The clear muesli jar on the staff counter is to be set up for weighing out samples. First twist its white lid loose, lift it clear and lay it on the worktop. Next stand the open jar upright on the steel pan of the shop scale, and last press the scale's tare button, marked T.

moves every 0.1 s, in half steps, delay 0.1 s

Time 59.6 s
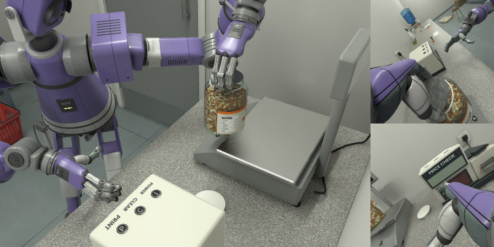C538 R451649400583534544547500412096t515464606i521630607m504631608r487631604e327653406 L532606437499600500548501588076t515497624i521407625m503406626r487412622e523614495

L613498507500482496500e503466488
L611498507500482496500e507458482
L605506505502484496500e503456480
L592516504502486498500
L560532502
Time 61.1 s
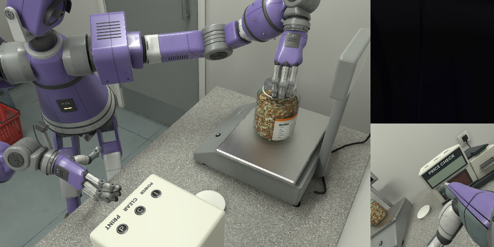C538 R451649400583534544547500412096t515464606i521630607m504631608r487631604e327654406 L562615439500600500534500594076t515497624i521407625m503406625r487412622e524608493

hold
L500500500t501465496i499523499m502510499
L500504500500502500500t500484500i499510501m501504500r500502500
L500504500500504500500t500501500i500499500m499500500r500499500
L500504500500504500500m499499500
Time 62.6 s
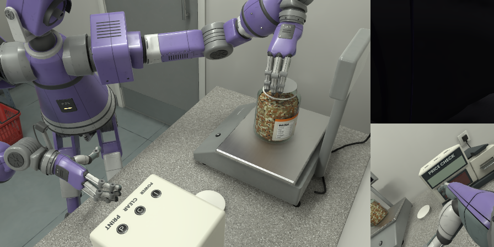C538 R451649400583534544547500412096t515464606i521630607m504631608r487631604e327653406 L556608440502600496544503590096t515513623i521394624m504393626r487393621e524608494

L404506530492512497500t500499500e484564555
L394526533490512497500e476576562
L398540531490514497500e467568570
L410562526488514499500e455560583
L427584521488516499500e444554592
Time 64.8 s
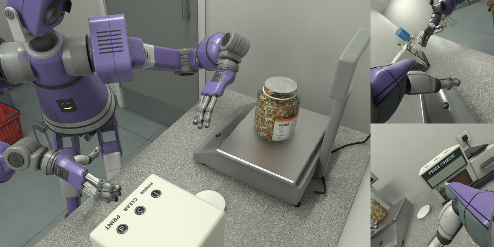C538 R451649400583534544547500412096t515464606i521630607m504631608r487631604e327654406 L520648451506597475565515574055t579432596i525365606m504358612r484367608e498643528

Lt484468480i501495495m500492493r498491492
Lt492491494i499502502m500499499
Lt498508506i493526519m499527517r500509508
Lt491522513i491558527m499573516r502553520
Lt480535511i493578518m501598480r506592498
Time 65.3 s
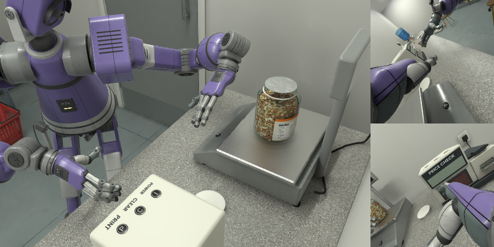C538 R451649400583534544547500412096t515464606i521630607m504631608r487631604e327654406 L520648451506597475565515574010t559409584i520387621m504381623r483374613e498643528

Lt468542500i497560505m503575453r507587459
Lt471534493m502533455r505548448
Lt481520493i500511498r502512466
Lt490510496m500501494
Lt497503498r500500496
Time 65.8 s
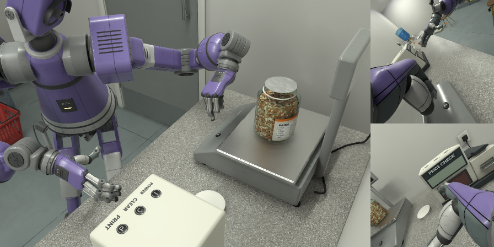C538 R451649400583534544547500412096t515464606i521630607m504631608r487631604e327654406 L520648451506597475565515574000t522454582i517447626m506456575r490460568e498643528

L502510500t498502499i500503499
L502524500t499502499i501505499
L504540498
L508552495
L512550493
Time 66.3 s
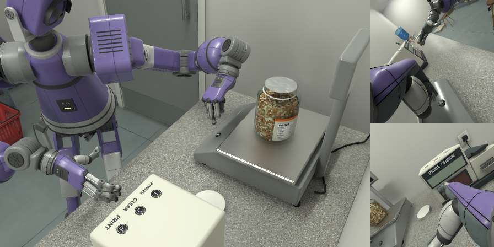C538 R451649400583534544547500412096t515464606i521630607m504631608r487631604e327654406 L521657450506597475565515574000t521456580i518454624m506456574r490460566e496645528

L512538493
L506518496
L502506500
hold
hold
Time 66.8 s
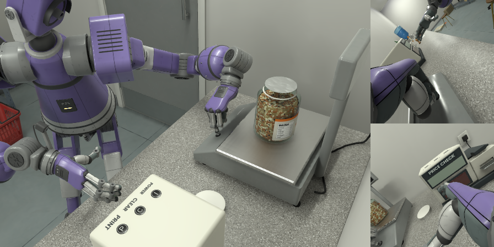C538 R451649400583534544547500412096t515464606i521630607m504631608r487631604e327654406 L523661450506597475565515574000t521456580i518454624m506456574r490460566e495647528

hold
L502502498
L504506496
L504510496
L504510498
L506510498
L506512496i499498501
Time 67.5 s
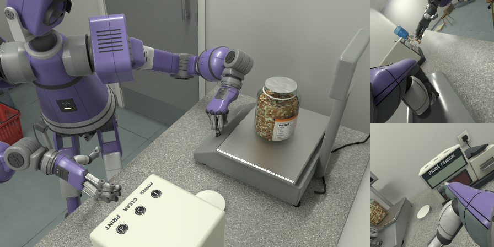C538 R451649400583534544547500412096t515464606i521630607m504631608r487631604e327654406 L523662449506597475565515574000t521456580i518454624m506456574r490460566e496647527

L500500500
hold
L502502500i499497501
Li499498501
hold
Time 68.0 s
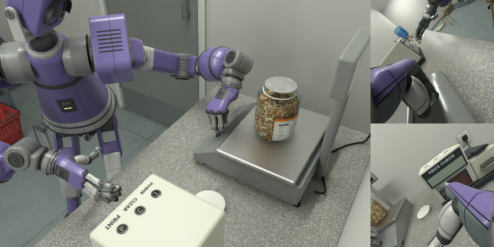C538 R451649400583534544547500412096t515464606i521630607m504631608r487631604e327654406 L523662449506597475565515574000t521456580i517453624m506456574r490460566e496647528

Li499498501
L500498500
L494486504
L487466509
L485440509i500499500
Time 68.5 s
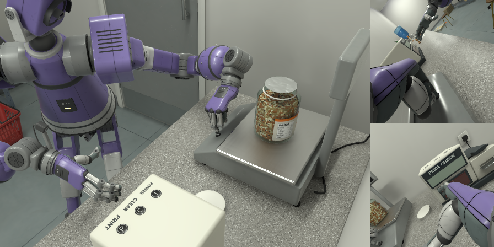C538 R451649400583534544547500412096t515464606i521630607m504631608r487631604e327654406 L522659450506597475565515575000t521456580i517452624m506456574r490460566e495646528

L485422509
L485418509
L485420509i500498501
L488440507i500498501
L492462505
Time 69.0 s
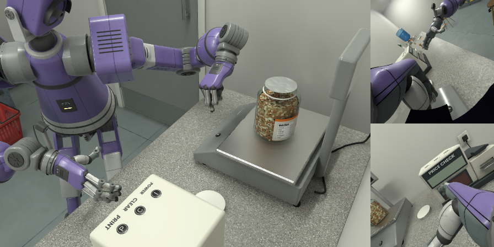C538 R451649400583534544547500412096t515464606i521630607m504631608r487631604e327654406 L518639453506597475565515575000t521456580i518453624m506456574r490460566e501641527

L496482504
hold
hold
hold
Lt500499502i499497501m500500501
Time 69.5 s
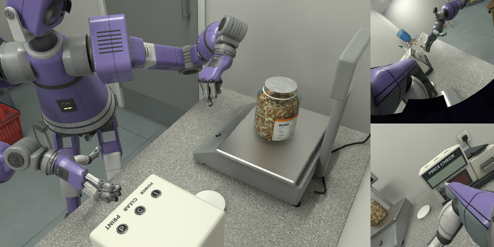C538 R451649400583534544547500412096t515464606i521630607m504631608r487631604e327654406 L518637453506597475565515574000t521456580i518452625m506456574r490460566e501640526

Lt499501518i498483504m500499512r500501505
Lt497519538i500465504m499488533r499499524
Lt495542541i502456501m498459547r498474550
Lt495552525i504460497m498446538r497446550
Lt497537507i503478497m499456517r498436529
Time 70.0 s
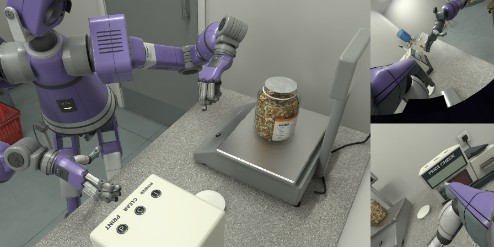C538 R451649400583534544547500412096t515464606i521630607m504631608r487631604e327654406 L518637453506597475565515574062t516492626i518408628m504422623r488438616e501640526

Lt499519498i503486497m500476502
Lt500508498m500487499r500482498
Lr500494498
Lr500497499
hold
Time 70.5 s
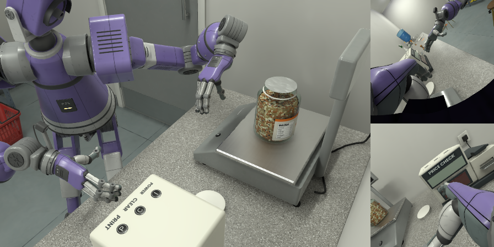C538 R451649400583534544547500412096t515464606i521630607m504631608r487631604e327654406 L518637453506597475565515574096t515512623i521396625m504394625r487394621e501640526

hold
hold
hold
hold
hold
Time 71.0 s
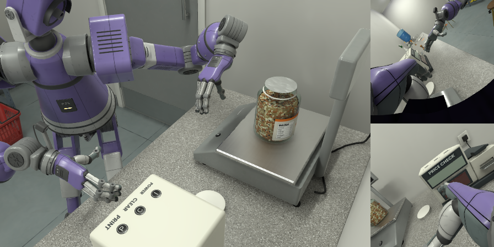C538 R451649400583534544547500412096t515464606i521630607m504631608r487631604e327654406 L518637453506597475565515574096t516513623i521396625m504394625r487393621e501640526

hold
hold
hold
hold
hold
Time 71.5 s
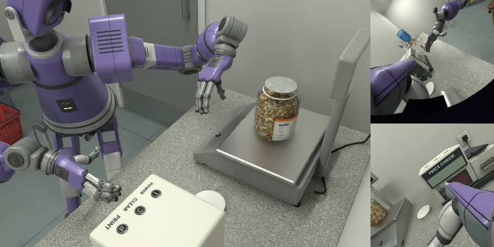C538 R451649400583534544547500412096t515464606i521630607m504631608r487631604e327654406 L518637453506597475565515574096t516513623i521396625m504394625r487393621e501640526

done
